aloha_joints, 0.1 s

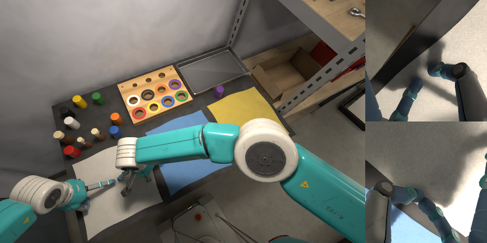R joints 107 3 -113 56 124 -61 67, 484 65 13, 1 0 -100, 100 -8 1, 0, tips 0 -12 114, 89 0 114, 0 -3 107, -89 0 114. L joints 105 52 -126 92 -65 48 39, 501 271 11, 1 -1 -100, 100 -8 1, 13, tips 0 12 121, 95 0 109, 0 -14 121, -95 0 109. Torso joints 398. Base. Camera 345 18 642, 33 -23 -91, -50 -87 4
[1.837, 0.901, -2.202, 1.605, -1.127, 0.836, 0.678, 0.10, 0.000, 0.012, 0.121, 0.095, 0.000, 0.109, 0.000, -0.014, 0.121, -0.095, 0.000, 0.109, 1.862, 0.055, -1.968, 0.980, 2.173, -1.069, 1.167, 0.00, 0.000, -0.012, 0.114, 0.089, 0.000, 0.114, 0.000, -0.003, 0.107, -0.089, 0.000, 0.114, 0.398, 0.000, 0.000, 0.000]

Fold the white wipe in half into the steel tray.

[1.833, 0.900, -2.202, 1.603, -1.127, 0.836, 0.677, 0.07, 0.000, 0.007, 0.123, 0.096, 0.000, 0.108, 0.000, -0.013, 0.123, -0.096, 0.000, 0.108, 1.862, 0.055, -1.968, 0.979, 2.173, -1.069, 1.166, 0.00, 0.000, -0.002, 0.111, 0.083, 0.000, 0.118, 0.000, -0.010, 0.106, -0.083, 0.000, 0.118, 0.398, 0.000, 0.000, 0.000]
